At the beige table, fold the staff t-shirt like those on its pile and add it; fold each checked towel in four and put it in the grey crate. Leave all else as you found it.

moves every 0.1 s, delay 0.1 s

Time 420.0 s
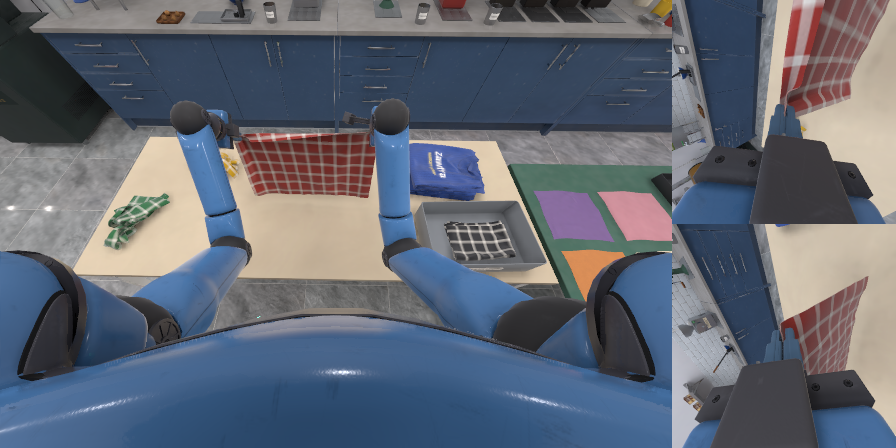C562 R530623394501573568499568427006e542635297 L420629396501576565499565424003e434635297 E500562

hold
hold
hold
hold
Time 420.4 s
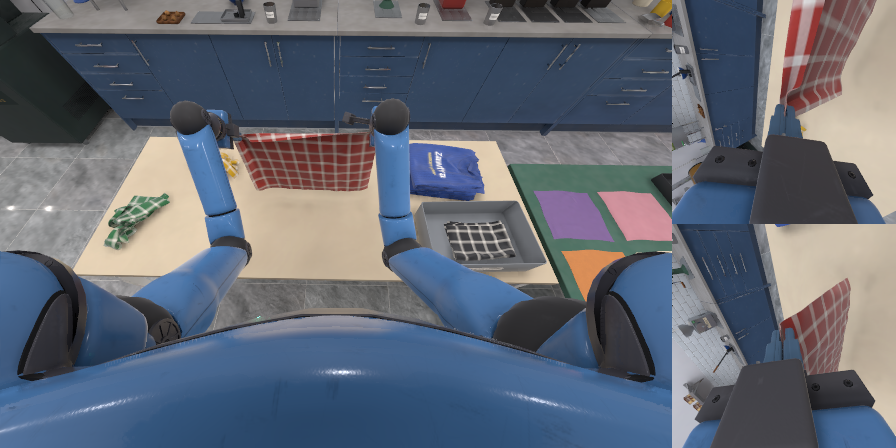C562 R530623394501573568499568427006e542635297 L420629396501576565499565424003e434635297 E500562

hold
hold
hold
hold
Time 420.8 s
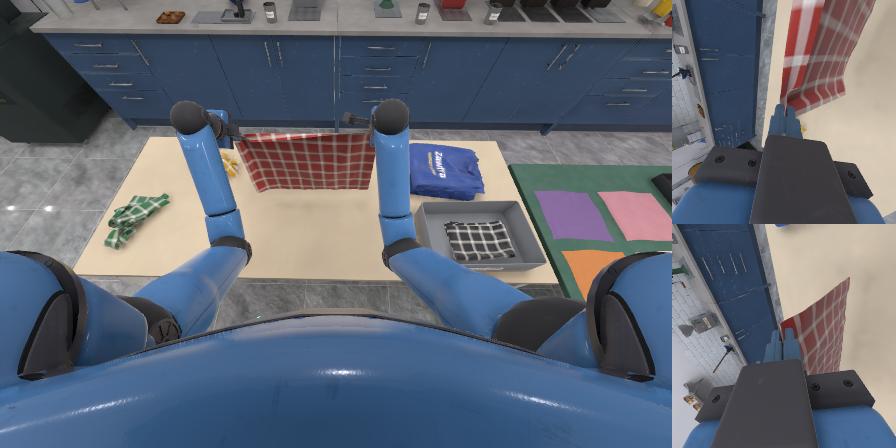C562 R530623394501573568499568427006e542635297 L420629396501576565499565424003e434635297 E500562

hold
hold
hold
hold
